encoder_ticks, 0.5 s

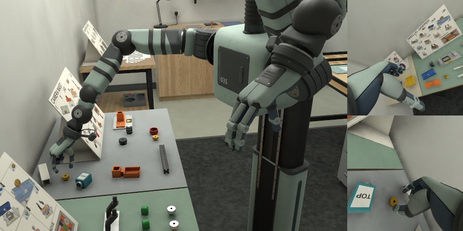R joints 97 38 35 76 13 7 -50, 611 -307 53, 0 0 -100, 100 9 0, 23, tips 12 15 104, 13 64 105, 5 36 63, -8 34 56. L joints 155 -11 -78 114 -73 -22 -13, 397 397 442, 0 0 -100, -100 0 0, 81, tips 13 10 103, 18 -89 104, 3 -89 105, -11 -90 102. Torso joints 820. Base. Camera 750 774 710, -43 -80 -42, -87 49 -3
3156,2482,2451,2909,2191,2128,1474,23,12,15,104,13,64,105,5,36,63,-8,34,56,3806,1927,1165,3340,1222,1799,1896,81,13,10,103,18,-89,104,3,-89,105,-11,-90,102,820,0,0,2048

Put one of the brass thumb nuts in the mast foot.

3097,2468,2464,2857,2163,2124,1463,23,13,15,104,13,64,105,5,36,63,-8,34,56,3805,1927,1165,3341,1223,1800,1895,81,13,10,103,18,-89,104,3,-89,105,-11,-90,102,821,0,0,2048
